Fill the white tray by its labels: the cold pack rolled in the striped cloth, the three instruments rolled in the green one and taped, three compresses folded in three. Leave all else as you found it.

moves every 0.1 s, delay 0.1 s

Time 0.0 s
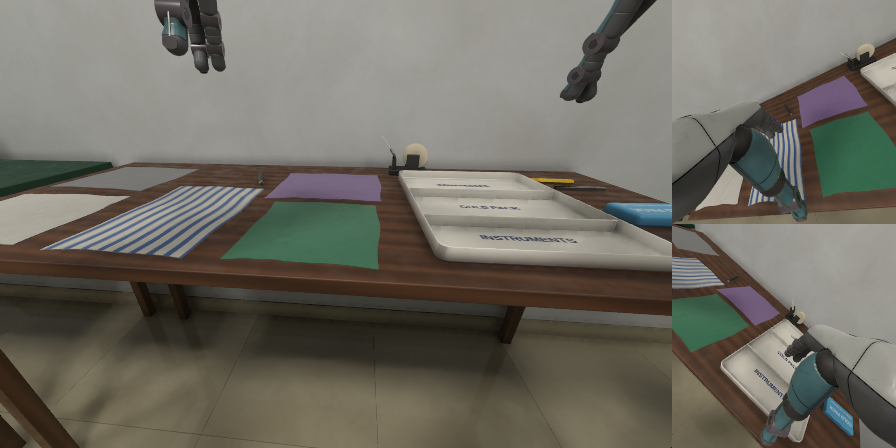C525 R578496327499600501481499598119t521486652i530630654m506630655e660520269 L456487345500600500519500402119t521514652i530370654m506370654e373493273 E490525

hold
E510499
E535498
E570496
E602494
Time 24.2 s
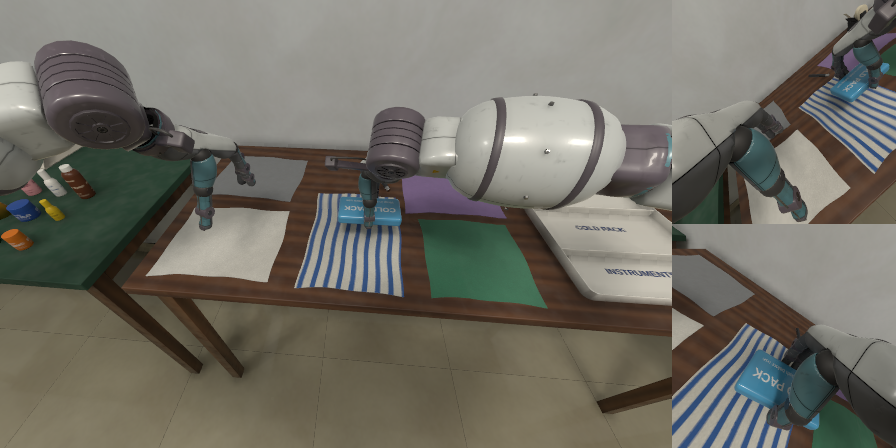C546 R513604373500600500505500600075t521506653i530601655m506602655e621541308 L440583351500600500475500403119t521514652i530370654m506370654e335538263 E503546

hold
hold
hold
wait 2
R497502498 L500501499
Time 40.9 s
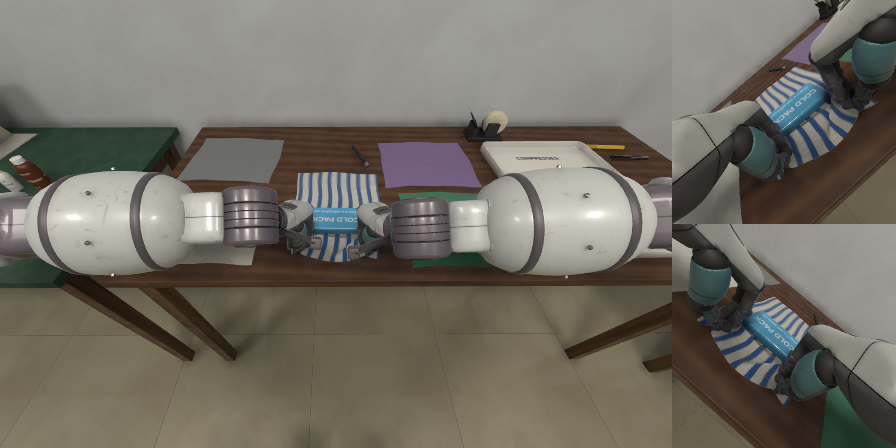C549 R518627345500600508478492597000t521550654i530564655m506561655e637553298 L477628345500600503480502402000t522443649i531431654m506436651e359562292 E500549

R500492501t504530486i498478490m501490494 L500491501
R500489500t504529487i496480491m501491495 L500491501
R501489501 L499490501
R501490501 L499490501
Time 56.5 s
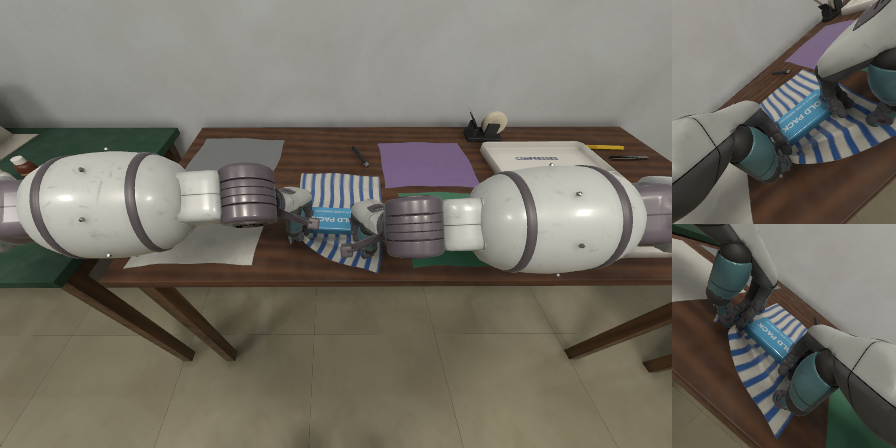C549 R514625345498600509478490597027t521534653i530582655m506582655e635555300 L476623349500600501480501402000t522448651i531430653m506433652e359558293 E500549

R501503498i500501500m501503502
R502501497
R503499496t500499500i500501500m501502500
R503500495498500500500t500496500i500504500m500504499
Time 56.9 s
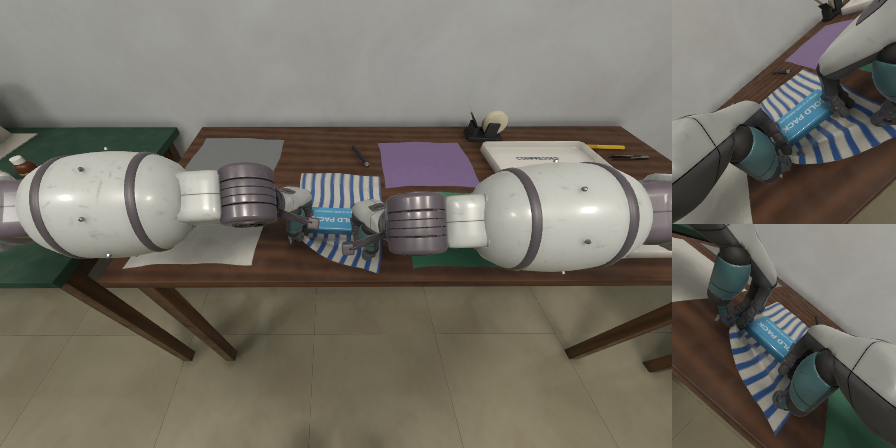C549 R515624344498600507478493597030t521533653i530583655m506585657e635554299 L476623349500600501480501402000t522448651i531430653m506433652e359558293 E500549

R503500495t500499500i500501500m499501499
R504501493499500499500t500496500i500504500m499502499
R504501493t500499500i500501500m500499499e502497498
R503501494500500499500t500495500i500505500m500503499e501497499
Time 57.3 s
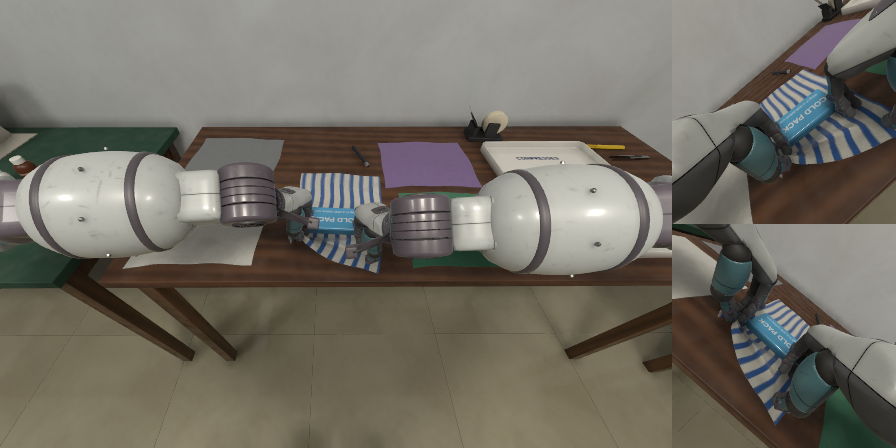C549 R516625342499600505478494597035t521531653i530585655m506587655e636554298 L476623349500600501480501402000t522448651i531430653m506433652e359558293 E500549

R503501495t500495500i500505500m500504500
R502502497500500499500i500504500m500504500
hold
hold
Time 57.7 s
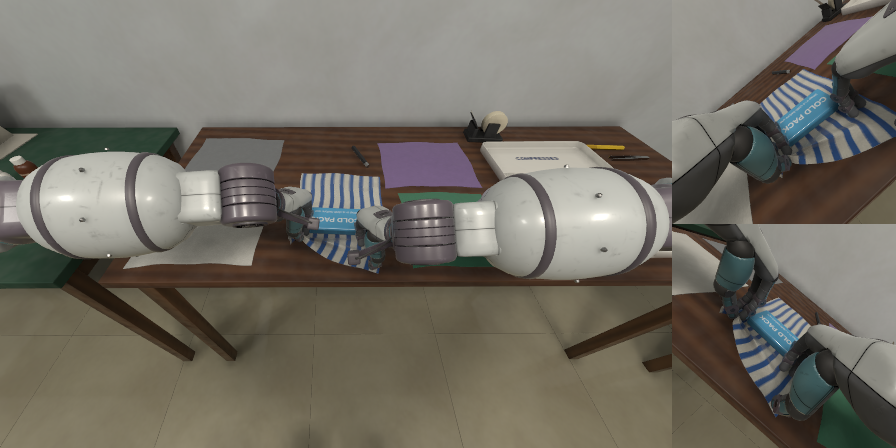C549 R517625340500600506478495597045t521525653i530591655m506591655e637553297 L476623349500600501480501402000t522448651i531430653m506433652e359558293 E500549

hold
R500502500
R500504500
R500506500
R500506500500500499500
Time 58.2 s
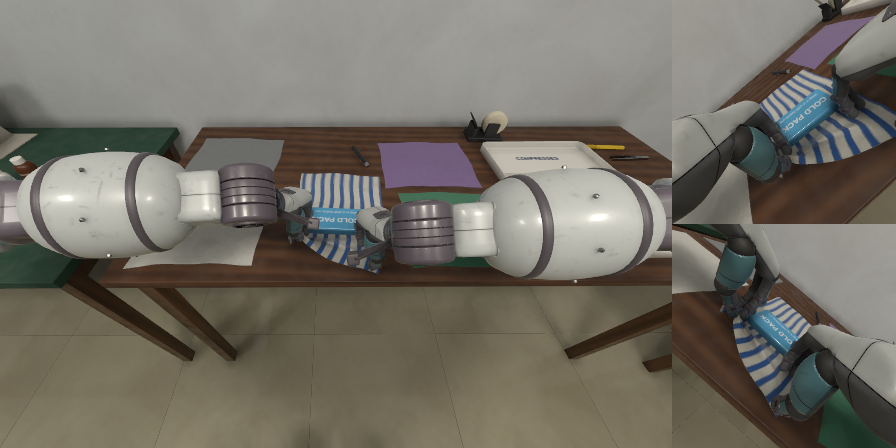C549 R517626340500600506478495597046t521525653i530591655m506591655e637554297 L476623349500600501480501402000t522448651i531430653m506433652e359558293 E500549

R500506500
R499505500
R500506500
hold
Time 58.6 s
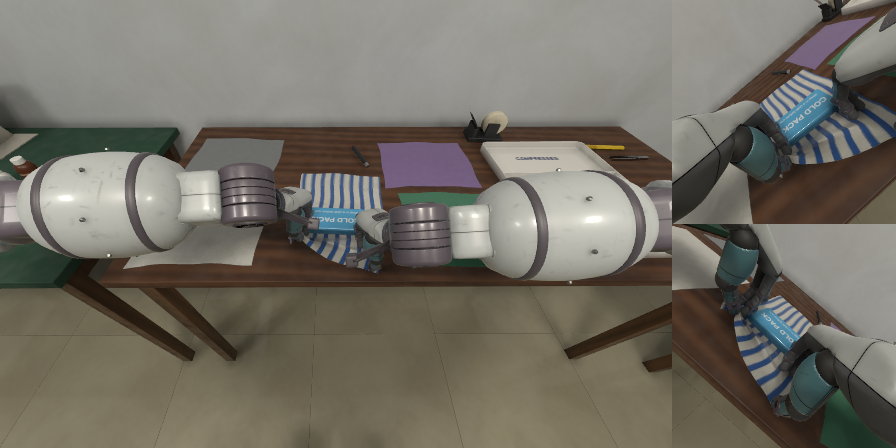C549 R517627340501600505478495597046t520525653i530591655m506591655e636554298 L476623349500600501480501402000t522448651i531430653m506433652e359558293 E500549

R501505500500500500500t502499501
hold
Rt502499501
Rt502501501i500499500m500498500
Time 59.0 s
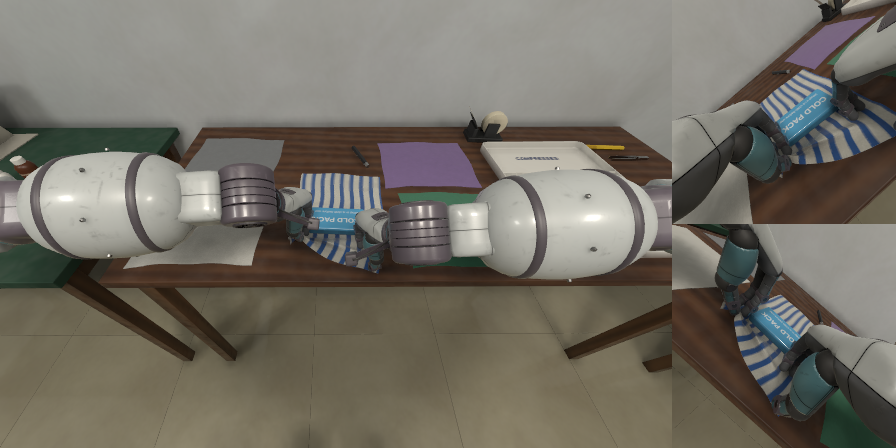C549 R517627340501600504478496597045t520525653i530591655m506591655e636554298 L476623349500600501480501402000t522448651i531430653m506433652e359559293 E500549

R500505501t501504500i500497500
R500505502t501509499i500494499m500497499
Rt502517497i500489498m500495499
R500505503t503523495i500486497m500493498
R500505503t503520495i500488497m500492498
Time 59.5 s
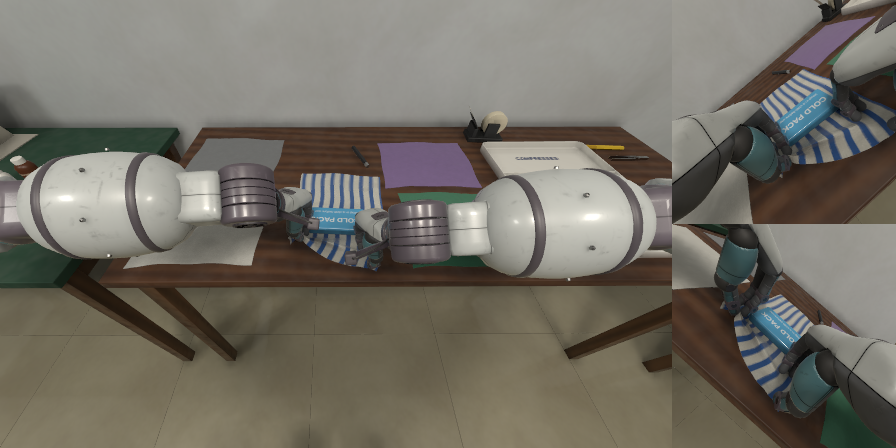C549 R517628340501600504478496597029t521536652i530583654m506587654e636554298 L476623349500600501480501402000t522448651i531430653m506433652e359558293 E500549

R499503503t501511497i500491498m500494499
Rt500501500i500497500 Lm500505498
R500501501t499496502i500500501
R500501501t499493503m500499501
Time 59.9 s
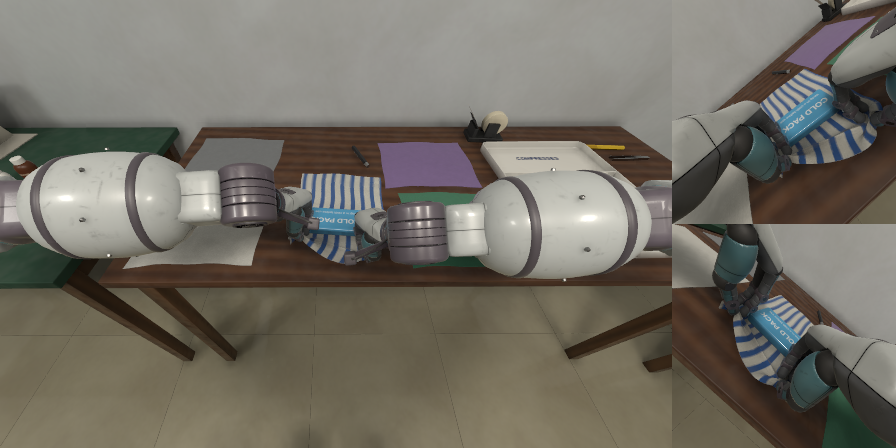C549 R517628341501600505478495597007t523550648i530574652m506580652e636555298 L476623349500600501480501402000t522448651i531430653m506433652e359558293 E500549

R500501502i500502501 Lt503478491i498516494
R499502502t499493503i500502501m500500501
R500502502t499493502i500502501
Rt499493502 Li499517493
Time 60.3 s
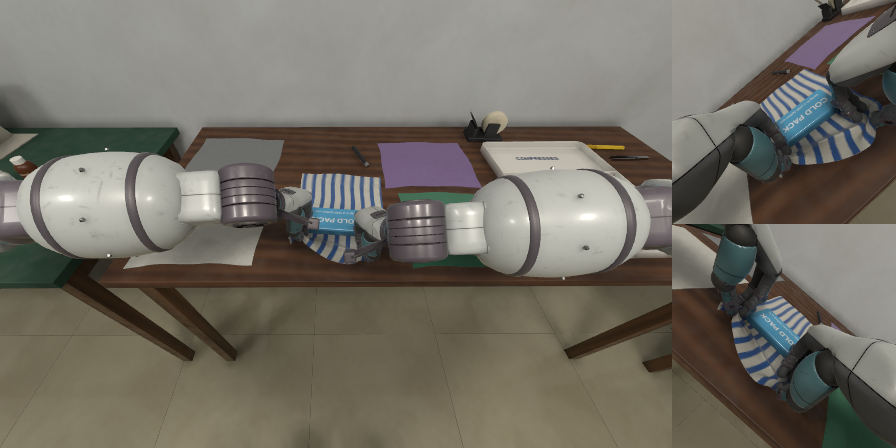C549 R517628342501600505478495597011t522546650i530576653m506579653e636555299 L476623349500600501480501402000t522448651i530430654m506434652e359558293 E500549

Ri500501501
R500503500t499494502i500501501
Rt499493502
Rt499495502
R500503500t500499501i500498499m500498500
R500503501t500502500i500496499m500497500
Rt501511497i500490497m500494499
R500503502t502520493i499486495m500492497
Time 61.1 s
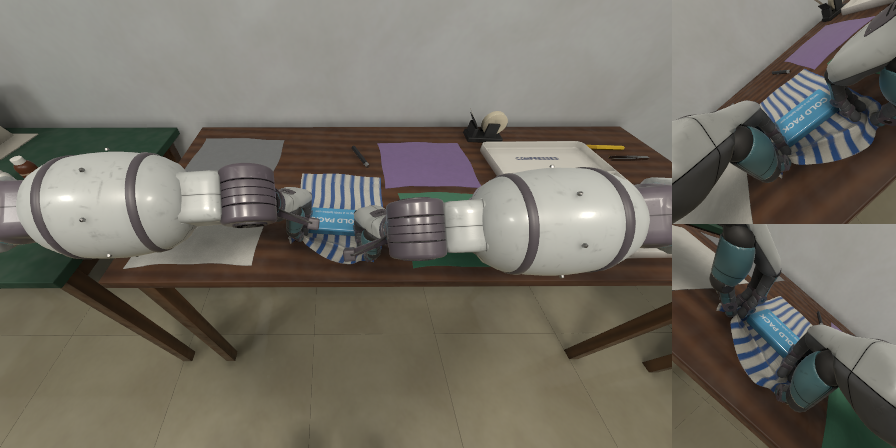C549 R517628343501600505478495597013t522544652i530576654m506578654e635554299 L476623349500600501480501402000t521448651i529429654m506434652e359558293 E500549

R500502503t502521492i499486495m500492497
Ri500488496m500494498
R499501502
Rt502516493i500487495m500496499
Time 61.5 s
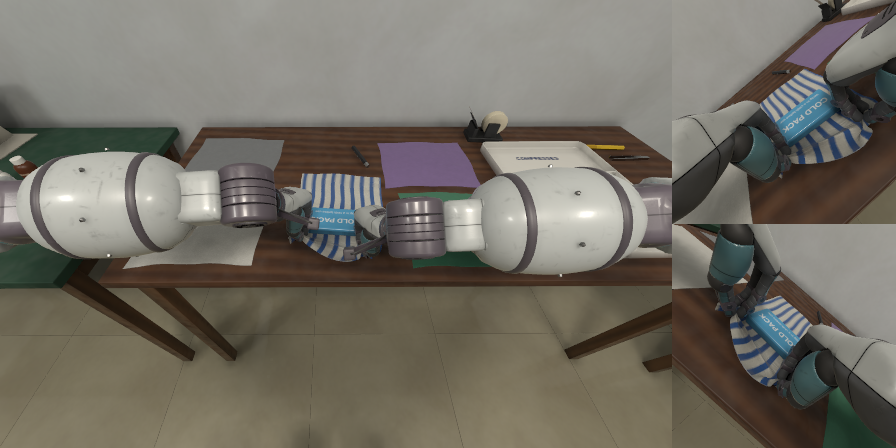C549 R517628343501600505478495597000t522552649i529570653m506571651e635555299 L476623349500600501480501402000t521448651i529429654m506434652e359558293 E500549

R499501502t502517494i499486495m500495499
hold
Rt502517493
Rt502518492i499484494m501494498
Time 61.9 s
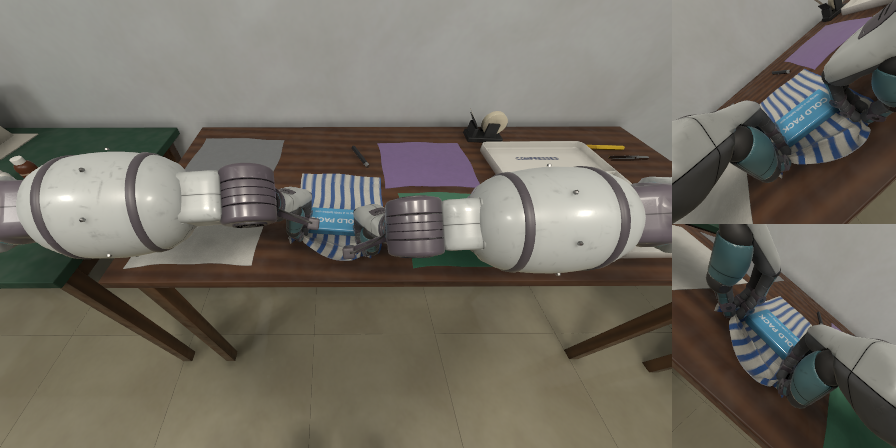C549 R516628344501600505478495597000t523553650i530570653m506570652e635555299 L476623349500600501480501402000t521448651i529429654m506434652e359558293 E500549

Rt502519492
hold
Rm500494498
Ri500484494
Rt502520492
R501499501i500483493m501494497 L500499500
R501496501i499483493m501493497 L500498501
R501492502t502521491 L500497501
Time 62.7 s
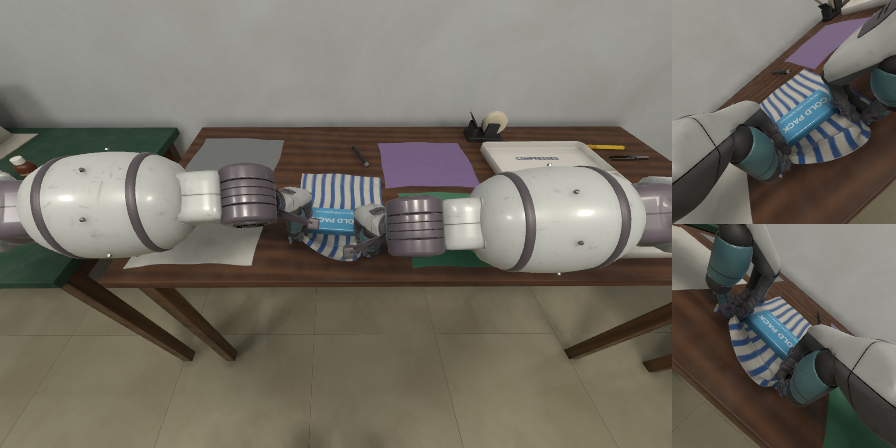C549 R516628344501600505478495597000t522553650i531569654m506568653e635554299 L476623349500600501480501402000t521448651i529429654m506434652e359558293 E500549

R501489503 L500497501
R501487504499500500500t503518492 L500496502499500500500
R501487506498500500500i499486494 L500495503498500500500
R502488508495500500500e498486503 L500495504496500500500
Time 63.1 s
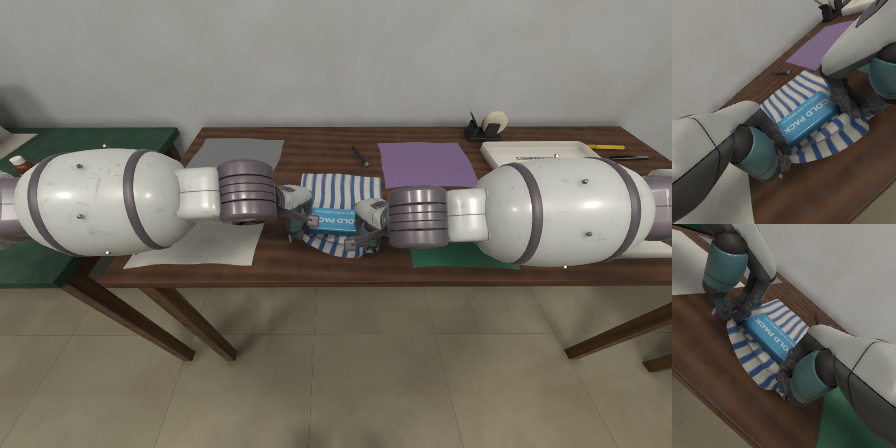C549 R517624345501600505478496597000t521555650i530566653m506568653e636552299 L476621349500600500480500402000t521448651i529429654m506434652e359558293 E500549

R502490510492500500500 L499495505494500500500
R502490511491500500500 L499494507493500500500
R501490512491500500500 L499493508492500500500
R502491512491500500500 L500494509492500500500
